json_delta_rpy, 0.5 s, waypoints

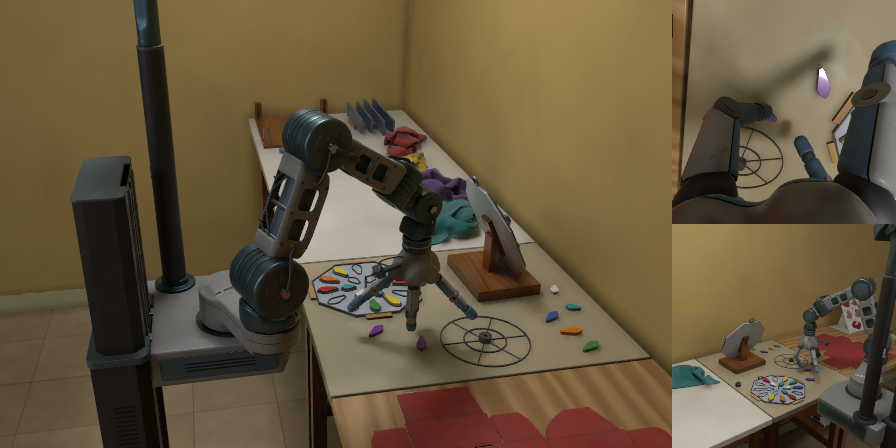R 436 -31 60, 0 1 -100, 36 93 1, 49, tips 0 -34 158, 124 0 138, 0 34 157, -124 0 138. Base. Camera 20 -1304 884, 17 89 -42, 98 -19 0

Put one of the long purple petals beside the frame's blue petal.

{"arm": {"position": {"x": 11.8, "y": -29.3, "z": -29.0}, "rotation": {"roll": -0.5, "pitch": -0.1, "yaw": 8.2}, "grip": 0.30, "thumb": {"thumb_x": 0.0, "thumb_y": 0.4, "thumb_z": -0.2}, "index": {"index_x": -0.3, "index_y": 0.0, "index_z": -0.1}, "middle": {"middle_x": 0.0, "middle_y": -0.7, "middle_z": 0.3}, "ring": {"ring_x": -0.6, "ring_y": 0.0, "ring_z": 0.2}}, "base": {"forward": -0.1, "left": 0.0, "turn_left": 0.0}}
